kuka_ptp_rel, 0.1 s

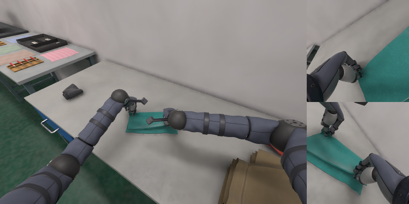R joints 70 31 -92 103 25 -71 82, 577 -69 840, 14 0 -99, 99 5 14, 0, tips 15 38 124, 22 52 126, 4 50 125, -12 47 121, -28 49 109. L joints 43 13 -34 77 19 -74 23, 669 113 828, 0 -1 -100, -99 13 0, 1, tips 15 -34 125, 21 -51 126, 5 -50 127, -13 -47 122, -28 -49 109. Torso joints 669. Base. Head 0 42. Camera 134 0 1387, 74 0 -67, 0 -100 0

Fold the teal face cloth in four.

R: PTP_REL {A1 -0.08, A2 0.13, A3 0.00, A4 0.43, A5 -0.14, A6 -0.26, A7 0.16}
R: GRIP(0.2)
L: GRIP(0.0)
